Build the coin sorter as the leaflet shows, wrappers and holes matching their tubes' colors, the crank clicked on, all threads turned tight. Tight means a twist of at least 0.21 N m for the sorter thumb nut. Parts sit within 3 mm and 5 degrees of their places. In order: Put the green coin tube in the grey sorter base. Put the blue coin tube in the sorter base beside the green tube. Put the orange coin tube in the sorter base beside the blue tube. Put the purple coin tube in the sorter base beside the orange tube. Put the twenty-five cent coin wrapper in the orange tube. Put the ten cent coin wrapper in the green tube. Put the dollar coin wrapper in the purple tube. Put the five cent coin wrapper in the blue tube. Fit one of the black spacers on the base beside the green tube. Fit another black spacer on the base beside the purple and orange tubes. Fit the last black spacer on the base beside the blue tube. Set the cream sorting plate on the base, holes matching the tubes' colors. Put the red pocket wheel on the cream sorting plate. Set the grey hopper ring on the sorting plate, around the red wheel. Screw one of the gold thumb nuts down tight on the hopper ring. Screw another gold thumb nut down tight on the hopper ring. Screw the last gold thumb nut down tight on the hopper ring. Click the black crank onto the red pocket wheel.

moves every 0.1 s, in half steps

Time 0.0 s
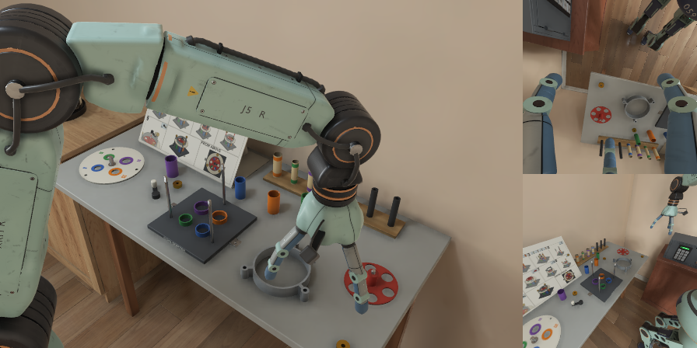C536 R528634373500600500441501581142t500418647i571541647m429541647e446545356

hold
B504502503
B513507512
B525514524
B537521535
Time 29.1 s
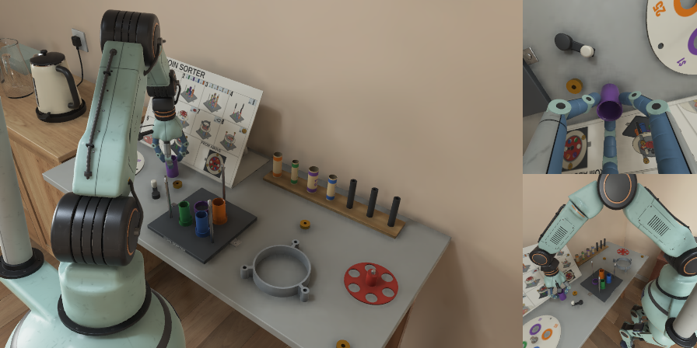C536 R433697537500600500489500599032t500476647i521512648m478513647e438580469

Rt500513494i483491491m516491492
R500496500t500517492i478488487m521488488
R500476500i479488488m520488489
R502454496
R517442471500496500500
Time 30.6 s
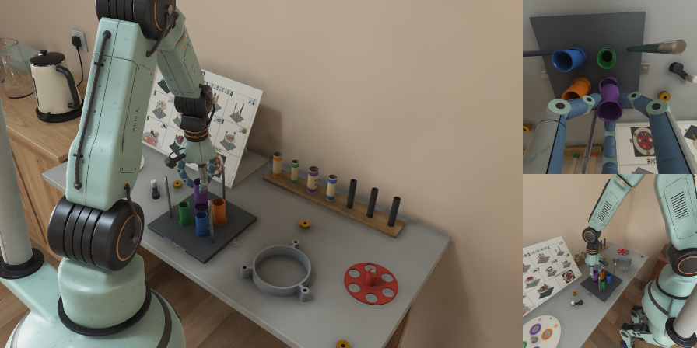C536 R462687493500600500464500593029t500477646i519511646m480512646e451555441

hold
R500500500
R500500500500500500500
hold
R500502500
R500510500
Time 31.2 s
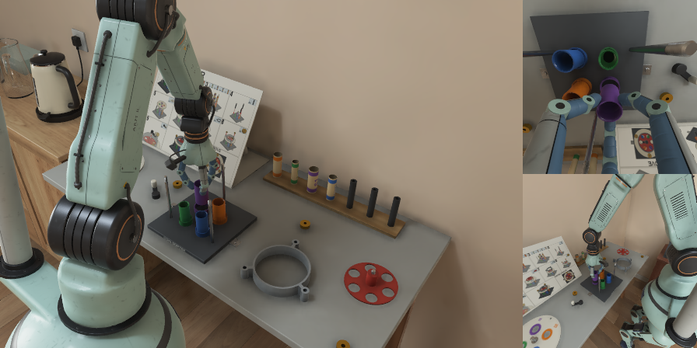C536 R462687493500600500464500593029t500477646i519511646m480512646e451555441

R498518500
R498520498
R498516498
R500514500
R500516500
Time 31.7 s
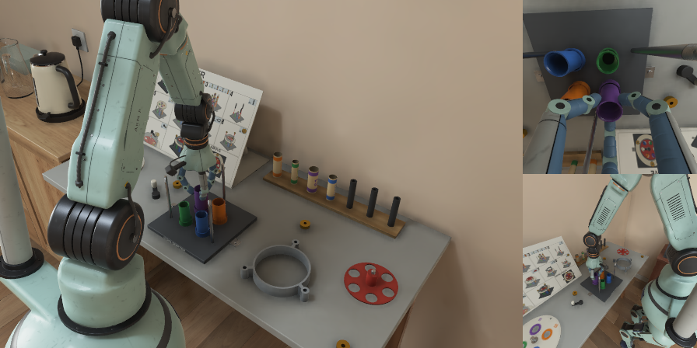C536 R461692493500600500464500593029t500477646i519511646m480512646e452557444

R500518500
R500516500
R500510500
hold
hold
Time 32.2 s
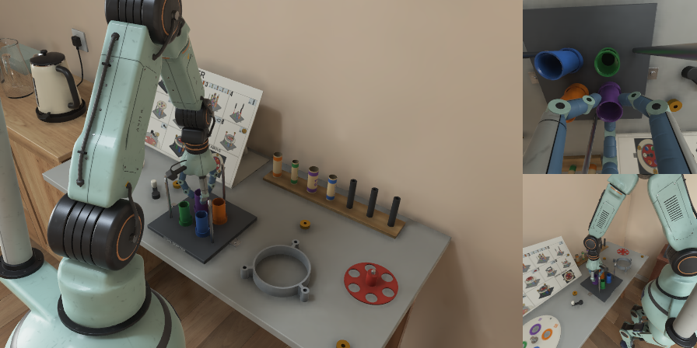C536 R461695493500600500464500593031t500477646i520511647m479512647e452559446

Rt500508497i490494496m511494496
R500500500t500499500i499500500m501500500
Rt500498500i502501500m498501500
Rt500496500i503502500m497502500
Rt500494500i506504500m495503500
Rt500494500i506504500m495503500
Rt500497500i504502500m497501500
Rt500499500
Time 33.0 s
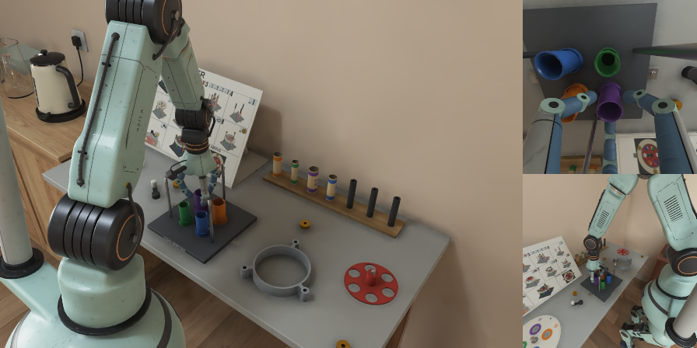C536 R461695493500600500464500593045t500469647i527515647m473515647e452559446

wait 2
R500496500
R500492500
R500480500
R500462500
R500438500
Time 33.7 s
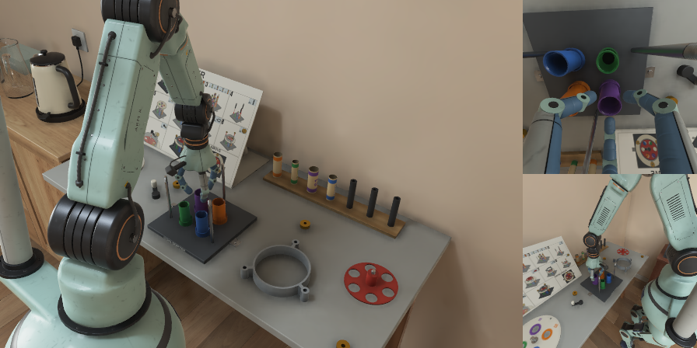C536 R461690493500600500464500593045t500469647i527515647m473515647e452556443

R500412500
R511396509500498500500
R530394525
R556418545500494502500
R582458568500492502500
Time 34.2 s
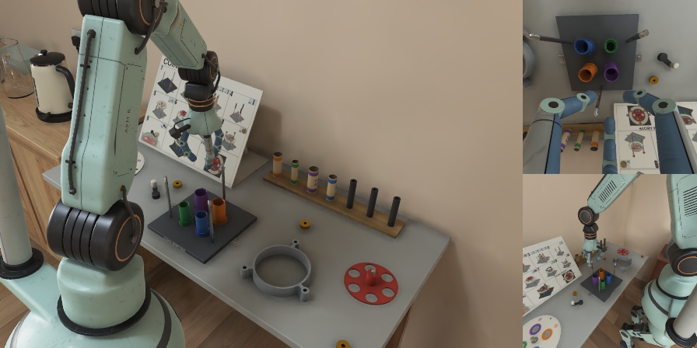C536 R467665498500600501462499592045t500469647i527515647m473515647e450549431

R599488582498490500500
R604502586498490500500
R604504586500490498500
R603504582502490498500
R601510580502490498500
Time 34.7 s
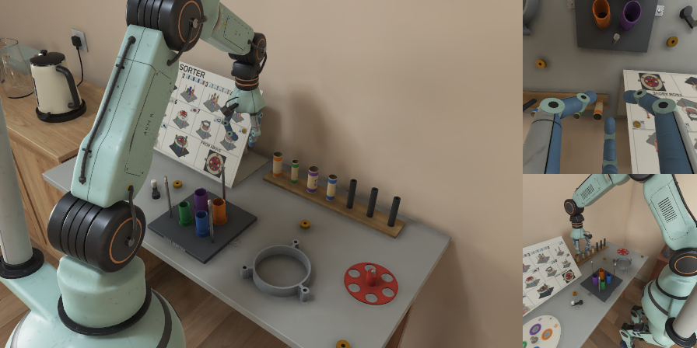C536 R494663520499600500453500589045t500469647i527515647m473515647e462563448

R597520578502492498500
R580542566502494498500
R554564545502494498500
R532572525
R515566511
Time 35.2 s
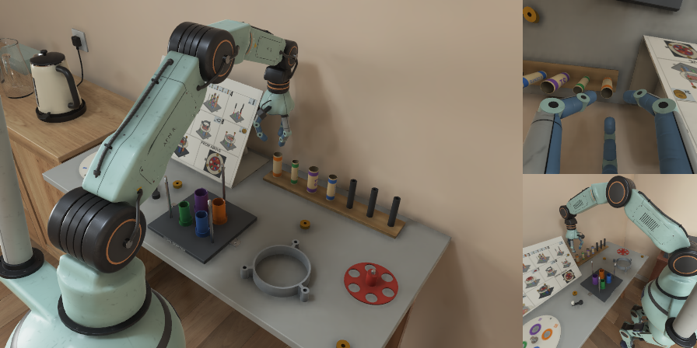C536 R512673534499600500448500586045t500469647i527515647m473515647e473584462

R504546502
R500522500
hold
R500500500500500500500
hold
hold
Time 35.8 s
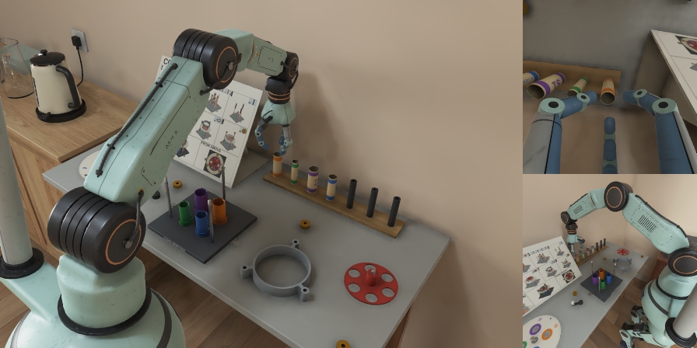C536 R513681535500600500448500586045t500469647i527515647m473515647e474587464

R504518500t500505500i495497500m504498500
R508536503
R506542503t500505500i495497500m504498500
R502538500t500505500i495497500m504498500
R500524500t500505500i495497500m504498500
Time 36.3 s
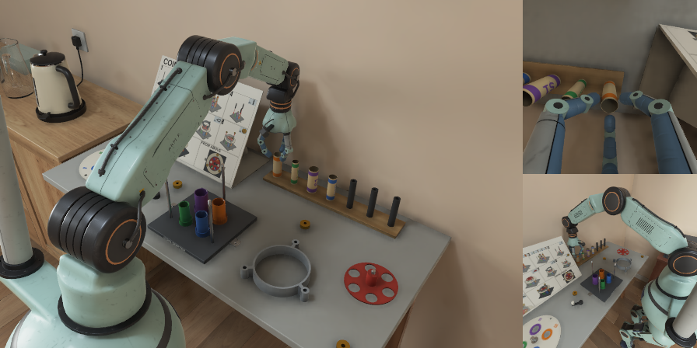C536 R514689535500600500448500586033t500476647i521512647m478513647e476591465

Rt500505500i495497500m504498500
Rt500505500i495497500m504497500
Rt500505500i495497500m504497500
Rt500503500i497499500m502499500
Rt500504498i494497497m505497497
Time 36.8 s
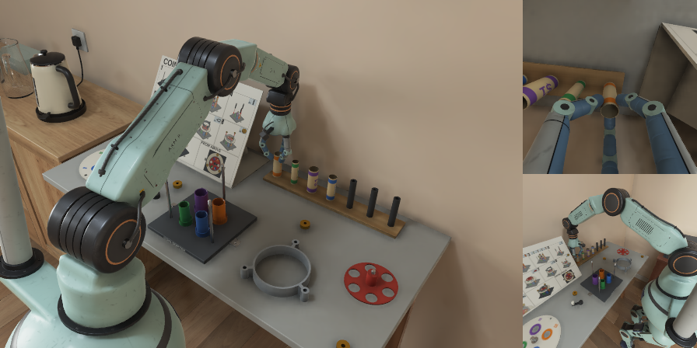C536 R514690536500600500448500586023t500481647i516509648m481511647e476592466

Rt500507496i489494493m511494494
Rt500510494i485491491m515492492
R500496500t500510495i487492492m514493493
R500478500
R498458498
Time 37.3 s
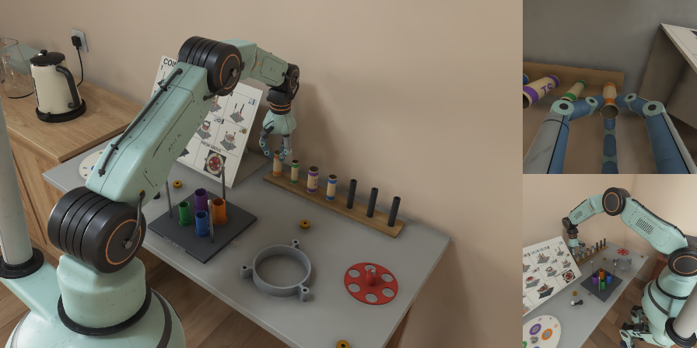C536 R514688536500600500448500586021t500482646i515509646m482510646e476591465

R495440493
R486430483500502500500
R462432452500504500500
R441440422500508500500
R430442409500510498500
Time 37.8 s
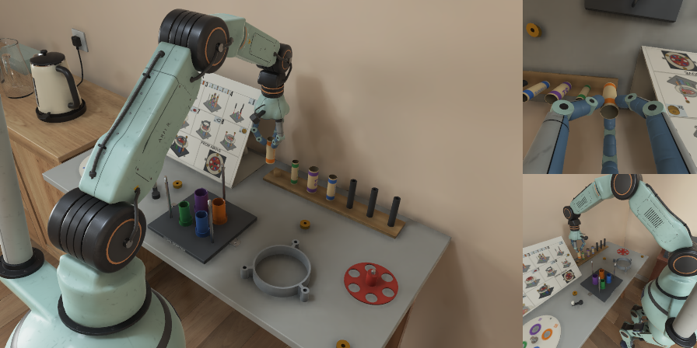C536 R508673528500600501450499587020t500482646i515509646m482510646e469573455

R427442405500508500500
R428444407498508500500
R428444409498510500500
R428448409498510500500
R428456409500508500500
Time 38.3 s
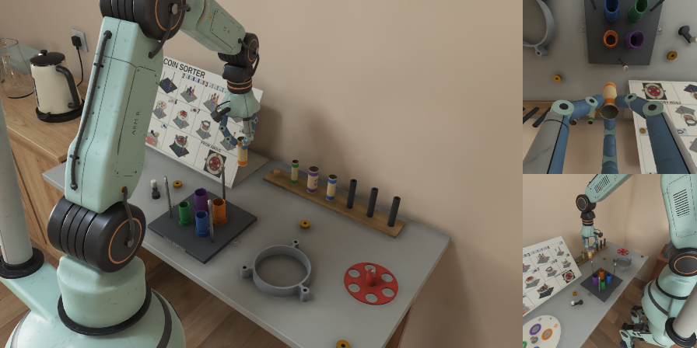C536 R487656501502600502459499591020t500482646i515509646m482510646e454550430

R434484415498508502500
R443516424498508502500
R461550448
R479570472498502500500
R491570489
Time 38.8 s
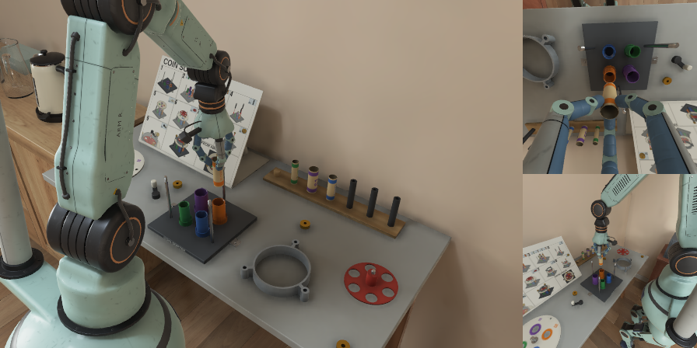C536 R475661484503600502463499593020t500482646i515508646m482510646e448545420

R496556498
R498530498
hold
hold
Ri488492494
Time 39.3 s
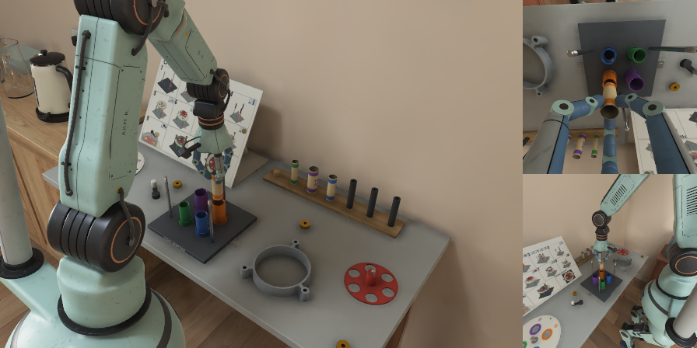C536 R474671483503600502463499593020t500482646i515509646m482510646e450547424

R502502502
R500510500502500500500
R500520498
R500520498
R500520498
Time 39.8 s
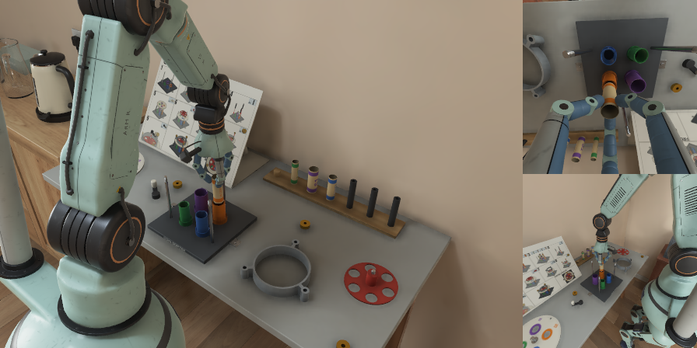C536 R474674483502600502463499593021t500482646i515508646m483510646e451548426

R500530500
R500542500
R500550500
R500554500
R500542500
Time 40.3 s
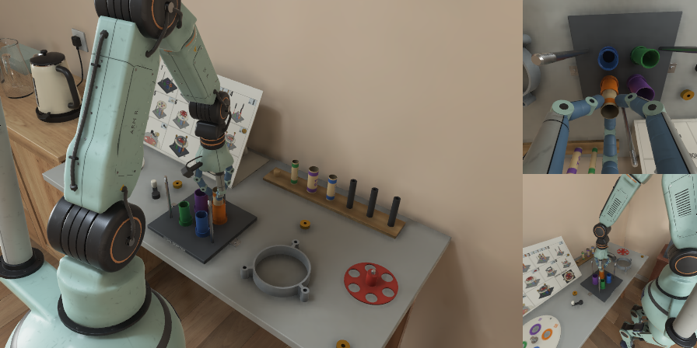C536 R474685483502600502463499593021t500482646i515508646m483510646e455552434

R500530500
hold
R500504500
hold
hold
Rt500507497i490494495m510494496
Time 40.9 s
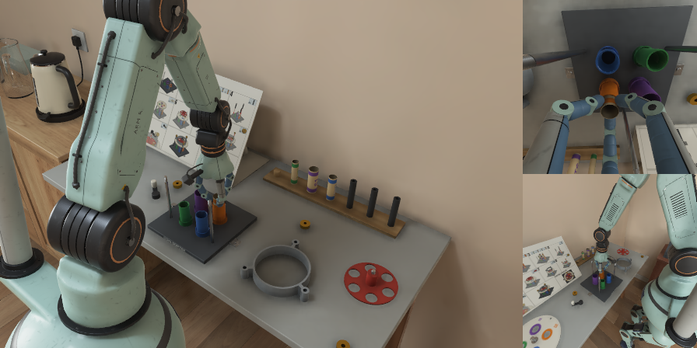C536 R474689483502600502463499593021t500482646i515508646m483510646e456554437

Rt500502499i497498499m503498499
R500498500t500499500i501501500m499501500
Rt500497500i503502500m498502500
Rt500495500i504502500m496503500
Rt500494500i507504500m495503500
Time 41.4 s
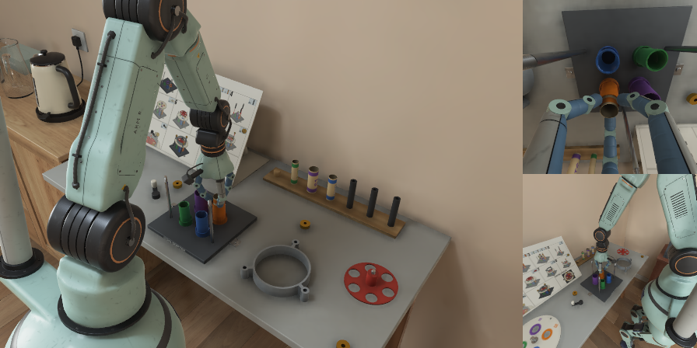C536 R474689483502600502463499593029t500477646i519510647m479512646e456554437

Ri505503500m497501500
hold
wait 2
R500498500
R500494500
R500488500
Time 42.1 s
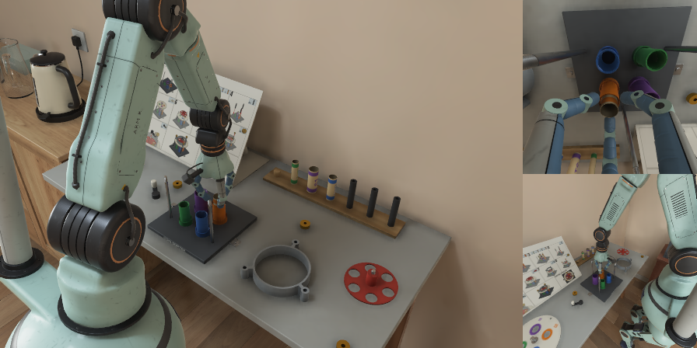C536 R474689483502600502463499593036t500474646i523513647m477513646e455553436

R500474500
R500458500
R500436500
R502414502500502500500
R513402511500504500500
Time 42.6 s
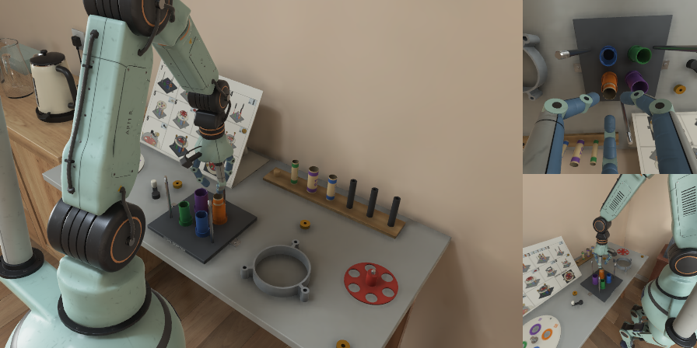C536 R474674483503600503464498593036t500474646i523513647m477513646e451548426

R530408525500508500500
R558450548498516502500
R580494566498522502500
R591524575498526502500
R587532575500526502500
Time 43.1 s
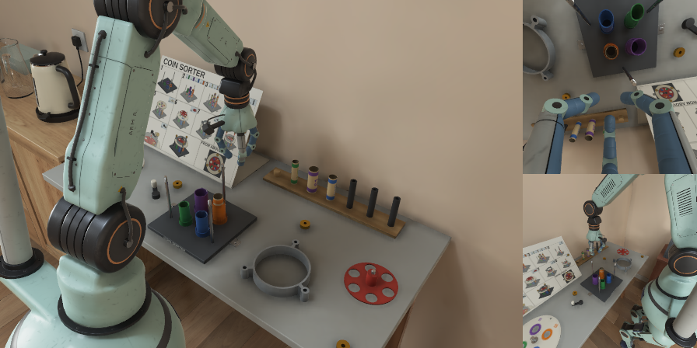C536 R490664497502600501479499598036t500474646i523513647m477513646e457551432

R588534573500526500500
R588536573500526500500
R589536575500526500500
R589536575500526500500
R588536571500524500500
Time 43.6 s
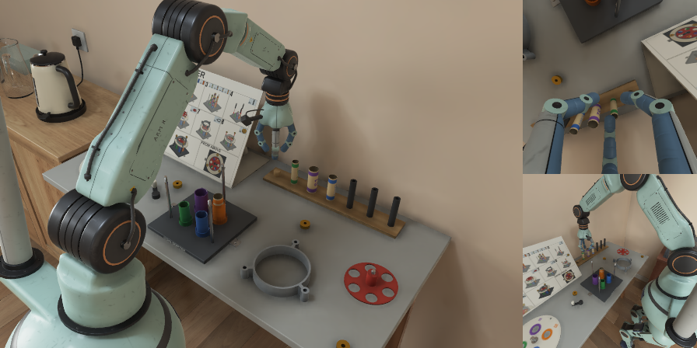C536 R513673516500600500503500600036t500474646i523513647m477513646e472570451

R580536564502522500500
R552538545502516498500
R526538523502508498500
R509524509
R504510502
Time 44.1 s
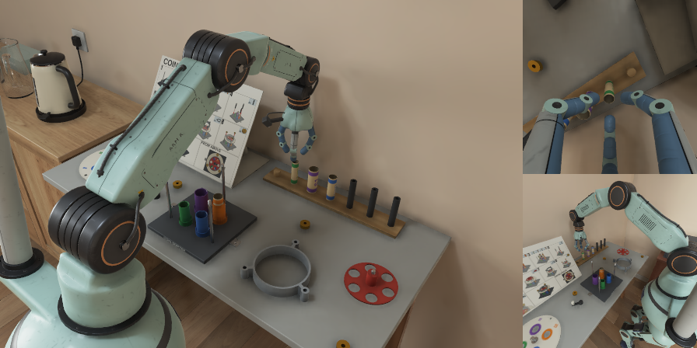C536 R525681526500600500515500599036t500474646i523513647m477513646e480586459

hold
hold
R504518502t500504501i495498500m504498501
R506536503
R506542503t500504500i495497500m504498500
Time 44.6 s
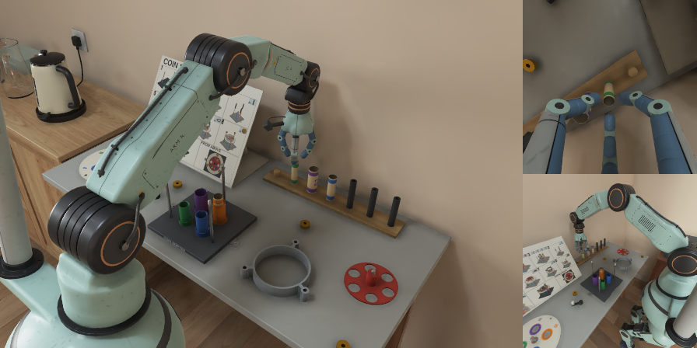C536 R526685527500600500515500599030t500477647i520512647m479512647e481589460

R502538500t500506500i495497500m505497500
R500524500t500506500i495497500m505497500
Rt500505500i495497500m505497500
Rt500505500i495497500m505497500
Rt500502499i499499499m502499499
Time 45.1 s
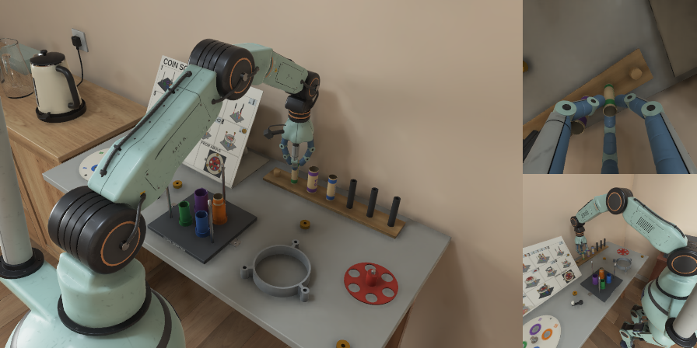C536 R527691527500600500515500599018t500483647i515508647m485509647e482591461

Rt500505497i494497496m507496496
Rt500508495i489494493m512493493
R500498500t500511495i485492492m514491492
R500480500
R500458500
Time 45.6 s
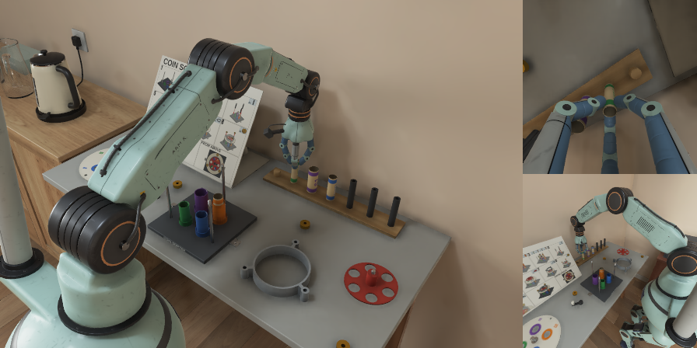C536 R527690527500600500515500599014t500485646i513507646m486508646e482590461

R500438500i487493493
R498424500
R496404498
R487390491500502500500
R458400474500508500500
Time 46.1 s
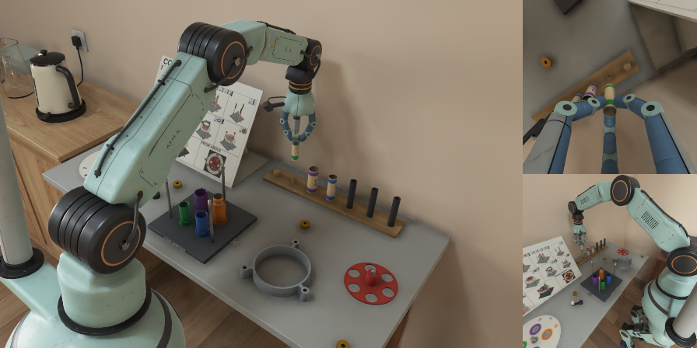C536 R525666526500600501516499599014t500485646i513507646m486508646e478580456

R428426455500514500500
R407452443500516500500
R398474436500516502500
R394484434500518502500
R392484433500518500500
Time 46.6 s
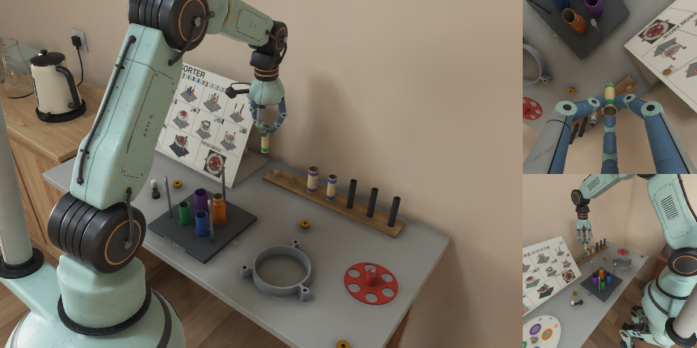C536 R501654511501600502530498595014t500485646i513507646m486508646e462557439

R394484434500518500500
R394484434500518500500
R396484436500518502500
R396486436500518502500
R396494436500518500500
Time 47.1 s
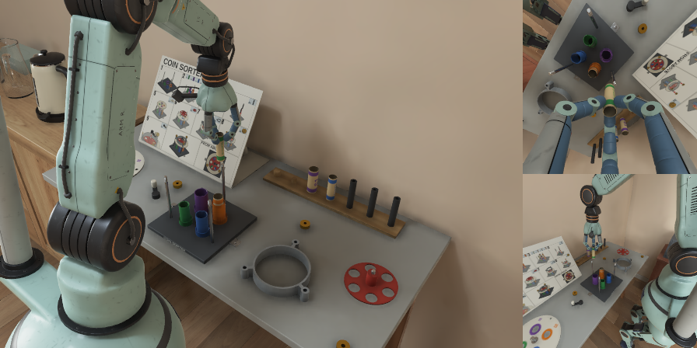C536 R473649493502600504545496589014t500485646i513507646m486508646e447544418

R405508441500516500500
R419532448500514502500
R436554460500510502500
R458570476498506502500
R475576486498504502500
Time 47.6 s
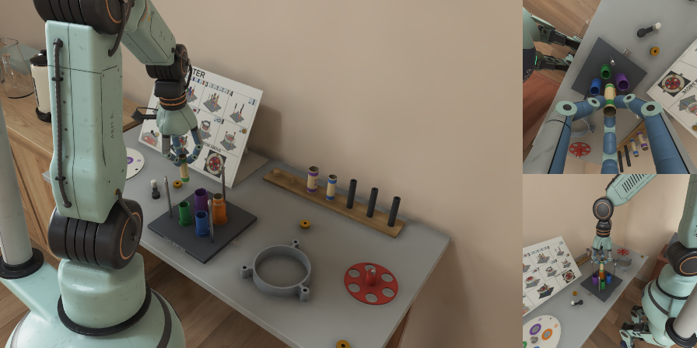C536 R453659481503600504555495583014t500485646i513507646m486508646e443542411

R489568493
R496552498
R500528500
hold
hold
